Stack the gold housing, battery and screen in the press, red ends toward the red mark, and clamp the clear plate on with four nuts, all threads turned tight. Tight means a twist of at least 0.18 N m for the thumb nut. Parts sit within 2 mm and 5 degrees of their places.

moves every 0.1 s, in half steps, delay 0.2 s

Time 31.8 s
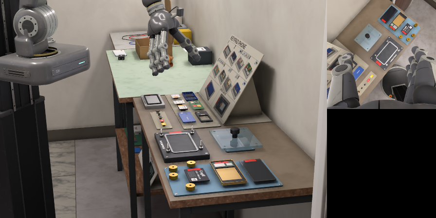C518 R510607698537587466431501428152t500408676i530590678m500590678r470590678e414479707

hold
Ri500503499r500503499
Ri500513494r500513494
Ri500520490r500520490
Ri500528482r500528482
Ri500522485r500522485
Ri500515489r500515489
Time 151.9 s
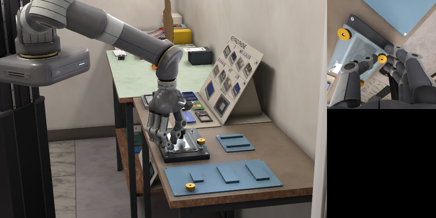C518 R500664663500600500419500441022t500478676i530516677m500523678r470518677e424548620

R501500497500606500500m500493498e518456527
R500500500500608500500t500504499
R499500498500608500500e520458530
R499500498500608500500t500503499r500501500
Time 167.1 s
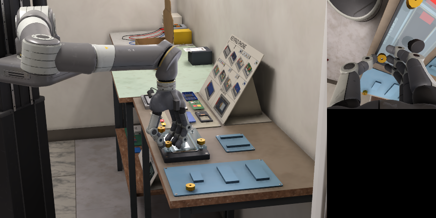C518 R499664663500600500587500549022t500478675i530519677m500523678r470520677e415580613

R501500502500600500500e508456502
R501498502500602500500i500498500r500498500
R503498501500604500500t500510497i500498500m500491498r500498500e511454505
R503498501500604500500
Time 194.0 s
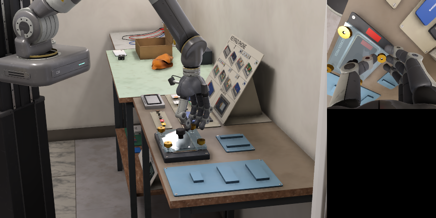C518 R521664701500600500571500570022t500477676i530516677m500522679r470517677e464517679

R500500500500496500500t500501500m500499500
R500500500500490500500t500499500m500501500
R500500500500470500500t500498500i500502500m500502500r500502500
R500500500500448500500t500497500i500504500m500504500r500504500
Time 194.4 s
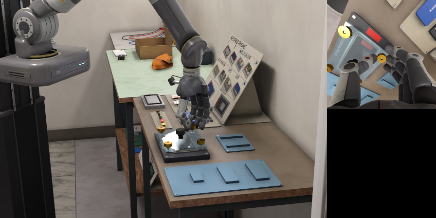C518 R521664701500600500570500572023t500476676i530517677m500523679r470518677e464517679

R500500500500424500500t500496500i500505500m500504500r500504500
R500500500500406500500m500502500r500503500
R502500499500400500500i500503500r500503500e493528447
R502500499500398500500t500500499i500503501r500503501
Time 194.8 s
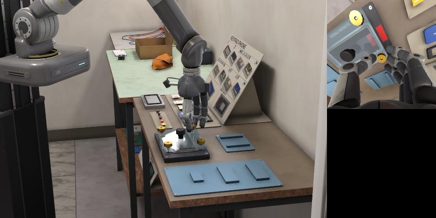C518 R521664702500600500530500595030t500473676i530521677m500527679r470521677e464519674

R500500500500396500500m500499499
R500500500500398500500t500501500i500502501
R500500500500398500500m500499499r500501500e494538451
R500500500500398500500r500501500
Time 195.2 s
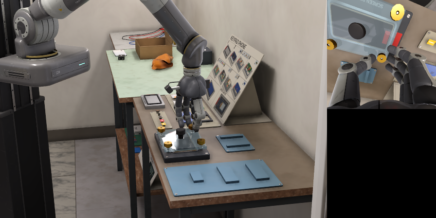C518 R521664701500600500453500588030t500472675i530524678m500526679r470524678e462525663

R500500500500398500500
R500500500500398500500e492542460
R500500500500398500500
R500502500500398500500
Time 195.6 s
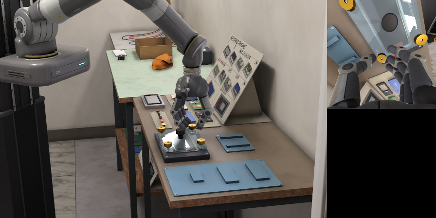C518 R521664702500600500404500529029t500473676i530525678m500525678r470525678e461533654

R499500503500398500500e494548466
R499500503500398500500
R500500500500398500500
R498500501500398500500e491546472
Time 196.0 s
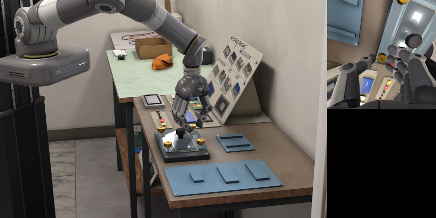C518 R521664702500600500412500453029t500473676i530525678m500525678r470525678e459543645

R498500501501398502500
R499502498501398502500e491548475
R500502500500398500500
R498500501500398500500e488544479
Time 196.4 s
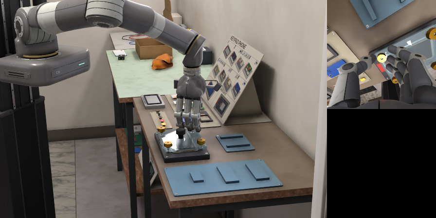C518 R521664702499600500471500404029t500473676i530525678m500525678r470525678e458553640

R498500501500398500500
R499500498500398500500e493550486
R500500500500398500500
R500502500500396500500e493544490
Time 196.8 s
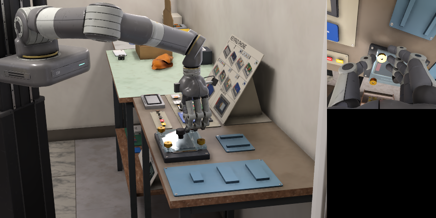C518 R521664702500600500548500412029t500473676i530525678m500525678r470525678e456563635

R499500498500398500500e491546489
R499500498500398500500
R500500500500398500500e491548494
R500500500500398500500
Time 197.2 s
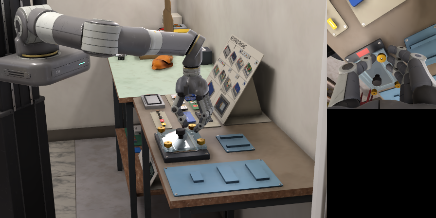C518 R521664701500600500596500472029t500473676i530525678m500525678r470525678e454573633

R500502500500398500500e494544499
R500502500500398500500e497546502
R500500500498396501500e493544500
R500498500498406501500
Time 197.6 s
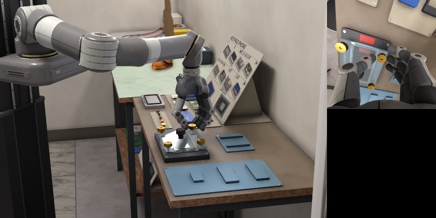C518 R521664701500600500588500548029t500473676i530525678m500525678r470525678e452583632

R500500500500446500500
R500500500500484500500
hold
hold
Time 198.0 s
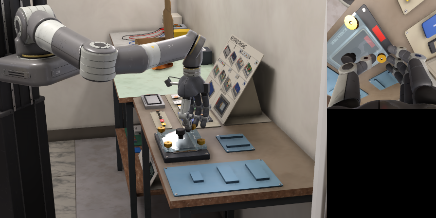C518 R521664701500600500550500586029t500473676i530525678m500525678r470525678e451590632

R500500500500502500500t500505500i500495500m500495500r500495500
R500500500500504500500
R500500500500506500500t500505500r500495500e501504502
R500500500500510500500t500502499i500500499m500499499r500500499
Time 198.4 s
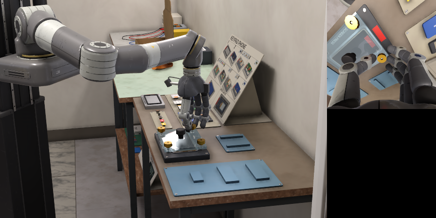C518 R521664701500600500551500586026t500475676i530523678m500524678r470523678e451590632

R500500500500524500500t500506498i500499499m500497499r500498499
R500500500500544500500t500510496i500497498m500495498r500497498e501484497
R498500501500570500500t500510496i500496499m500494498r500496499
R498500501500592500500t500510496m500494498r500497499e507460500
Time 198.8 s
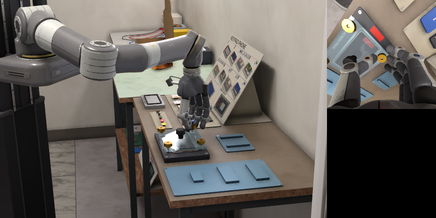C518 R521664701500600500559500581024t500477676i530520677m500524678r470520678e451589632

R499498503500602500500t500510497i500497500m500492498r500497500e508458502
R501498502500604500500e506460501
R501498502500602500500i500498500m500491498r500498500
R501498502500602500500
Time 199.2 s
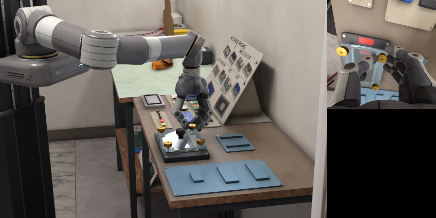C518 R521664701500600500598500519021t500479675i530516676m500523678r470516676e452582632

R503498501500604500500t500508497e506456506
R503498501499604498500t500507498i500501500m500493498r500501500
R503498501499602498500t500505498e504462507
R503498501502602499500t500504499i500502501m500494499r500502501
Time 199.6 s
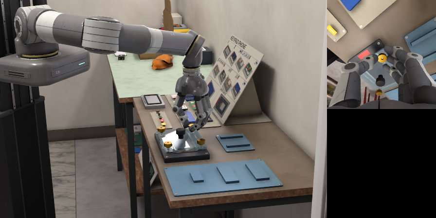C518 R521664702499600500588500452021t500479675i530515676m500524678r470515676e454571633

R502500499502604499500m500495499e505456511
R502500499500604500500t500504499m500494499
R502498499500602500500t500504499i500501500m500495499r500501500e511456519
R502498499500602500500t500503499i500501500r500501500
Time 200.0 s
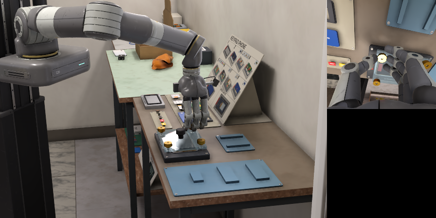C518 R521664702500600500518500402022t500478676i530517677m500524679r470517677e456562636

R502500499500602500500t500502499i500502500m500496499r500502500e507454522
R501500497500604500500e508460523
R501500497500604500500
R501500497500602500500t500504498i500499500m500495498e505454526
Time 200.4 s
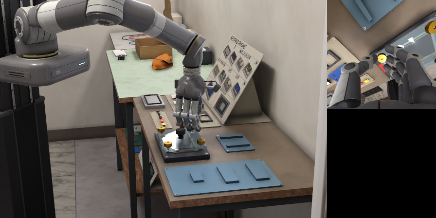C518 R521664702500600500443500418022t500477676i530518677m500523679r470518677e458551640

R500498500500602500500t500506498r500499500
R500498500500602500500t500507498i500498500m500494498r500498500e507458532
R499498498500602500500t500508497r500497499
R499498498500602500500m500493498e506460534
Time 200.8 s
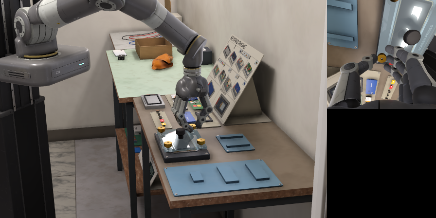C518 R521664702500600500404500473022t500477676i530518677m500523678r470519677e460542647

R498498501500602500500t500507498r500499500
R497498499500604500500t500506498
R497498499500602500500m500494498e506462542
R498498501500602500500t500505499r500501500
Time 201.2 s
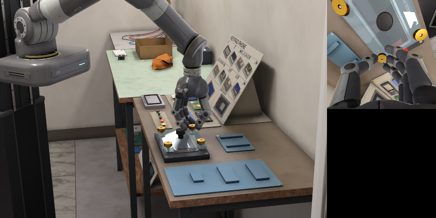C518 R522664701500600500418500558022t500478676i530517677m500523678r470516677e461533655

R498498501500602500500
R498498501500602500500t500504499i500501500m500495499e506470544
R498498501500602500500
R498500501500602500500t500504499r500501500
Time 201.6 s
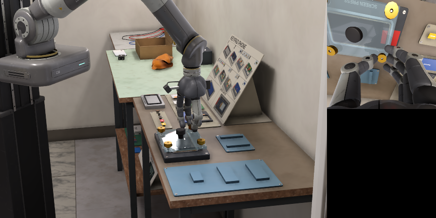C518 R521664701500600500483500599022t500478676i530517677m500523678r470517677e463524665

R498500501500602500500m500496499
R498498501500596500500t500503499
R500498500500558500500
R500498500500520500500
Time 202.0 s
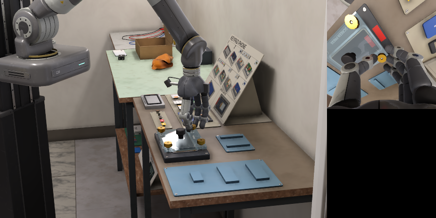C518 R521664701500600500558500582022t500477676i530517677m500523679r470518677e464519675

hold
hold
hold
Rt500501500m500499500
Rt500499500i500501500m500501500r500501500
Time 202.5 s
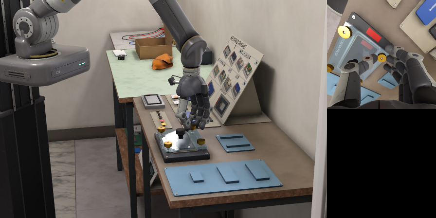C518 R521664701500600500571500570023t500477676i530517677m500523679r470518677e464517679

Rt500498500i500503500m500502500r500503500
Rt500496500i500504500m500504500r500504500
Rt500495500i500505500m500505500r500505500
R500500500i500506500m500503499r500506500
Ri500505501r500505501
Ri500504501m500499500
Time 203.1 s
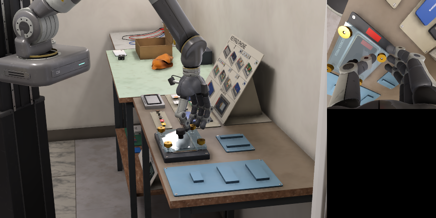C518 R521664701500600500571500570032t500472677i530522677m500528679r470522677e464517679

Rt500500499m500499500
Rr500501500
R500490500
R500478500
R500462500
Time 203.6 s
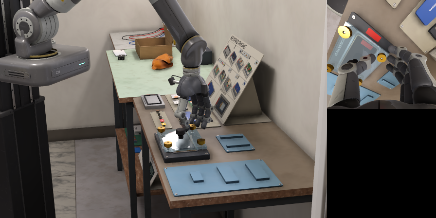C518 R521664701500600500571500570033t500471676i530526678m500527678r470526678e464517679

R498452501
R498458501
R500474500
R502488499
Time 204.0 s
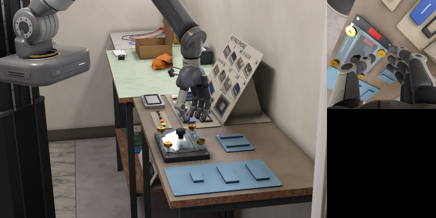C518 R521655701501600500571500570032t500471676i530526678m500527678r470527678e460512679

hold
hold
hold
Rt500496501i500506501m500503501r500506502
Rt500483505i500523504m500518504r500523504
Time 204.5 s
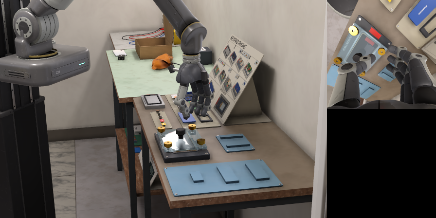C518 R521653701500600500571500570032t500471676i530526678m500527678r470527678e458510679

Rt500458506i500563499m500541505r500555502
Rt500443500i500576489m500549501r500582484
Rt500451496i500567480m500546496r500573476
Ri500542478m500528494
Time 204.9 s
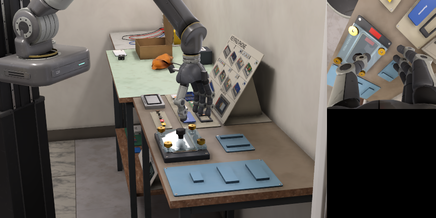C518 R521653701500600500571500570083t500448682i530566683m500554684r470563683e458510679

Rt500486495r500518487
Ri500510491r500507494
hold
R500500500500492500500t500506499i500503497m500492500
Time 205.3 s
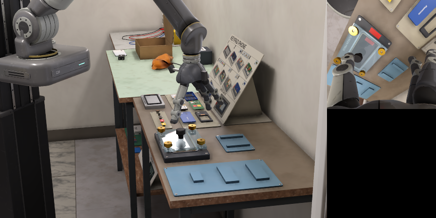C518 R521653701500600500571500570152t500410677i530621660m500590678r470622659e458510679

R500500500500480500500t500511500m500488500
R500500500500460500500t500511500m500488500
R500500500500434500500t500510499m500489499
R499500498500414500500t500508500m500489500
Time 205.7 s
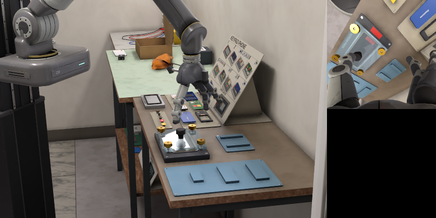C518 R521653701500600500566500575145t500414677i530624657m500583679r470624657e458511678

R499500498500404500500t500507500m500489500e497526449
R500502500500400500500t500506500m500488500
R500502500500400500500t500507499m500488500
R500500500500398500500t500507499m500488500
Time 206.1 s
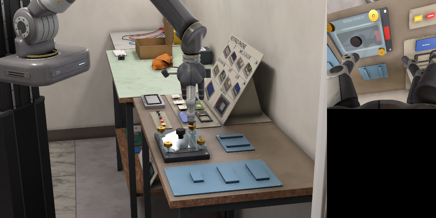C518 R521653701500600500500500600118t500426677i530625656m500567678r470624657e458515670

R500500500500398500500t500508499m500488500e495538450
R500502500500398500500t500509500m500488500
R499502498500398500500t500509500m500488500
R500500500500398500500t500510500m500488500e496544455
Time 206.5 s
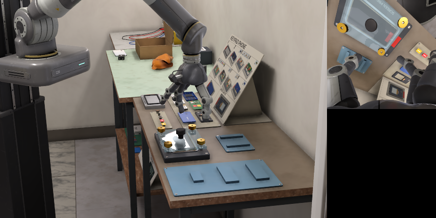C518 R521653701500600500429500570096t500434676i530625656m500553678r470624657e457522659

R500500500500398500500t500510500m500488500
R500502500500400500500t500510500m500488500e495548460
R500502500500400500500t500509500m500488500
R500502500500398500500t500512500m500489500e497550466
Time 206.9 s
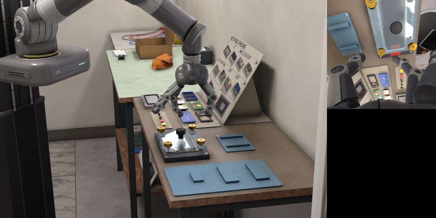C518 R521653701500600500400500499071t500444676i530625656m500539678r470624657e456531649

R500500500500398500500t500512500m500495500
R500502500500398500500t500512500m500496500e493550468
R498502501500398500500t500512500
R498502501500398500500t500512500e495554474
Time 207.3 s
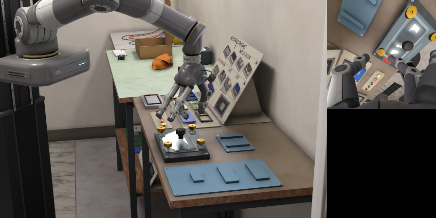C518 R521653701500600500424500435050t500454676i530625656m500528678r470624657e455542642

R500500500500398500500t500501500m500498500
R500500500500400500500t500506498i500497503m500489496r500497502e498556482
R500502500500398500500t500504500i500500501m500500499r500500499
R500502500500398500500m500502501r500501499e494552484
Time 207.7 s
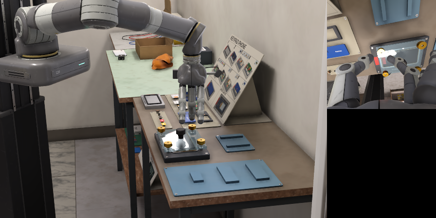C518 R521654701500600500502500400037t500465676i530625657m500526678r470624657e454554636

R500500500500398500500t500504501
R498502501500398500500t500503499m500496499r500500501e496552491
R500502500500398500500t500502500i500502498m500501500r500500501e493554490
R500502500500398500500e496554493
